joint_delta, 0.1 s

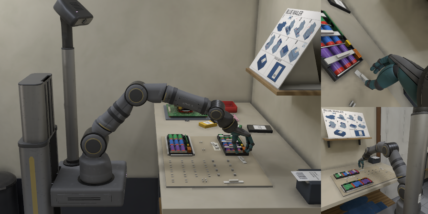R joints 1 33 -5 74 21 34 -26, 653 -8 51, 8 1 -100, 99 15 8, 28, tips 13 19 105, 20 59 106, 6 60 105. Torso joints 385. Base. Camera 264 -1561 668, 3 96 -27, 100 -3 1

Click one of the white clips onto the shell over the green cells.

R504503503500503494496500t500500500i500500500m500501501 B500500500
